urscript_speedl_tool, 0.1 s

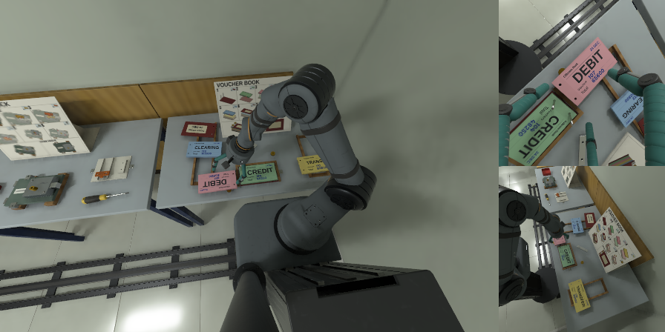R -97 702 351, -36 93 -5, -92 -36 -12, 128. Base. Camera 807, 0 88 47, 100 0 0

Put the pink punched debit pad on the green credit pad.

speedl(in_tool([0.009, 0.155, 0.101, -0.62, 0.02, 0.00]), a=5)
rq_move(1)
set_base([0.000, 0.000, 0.00])
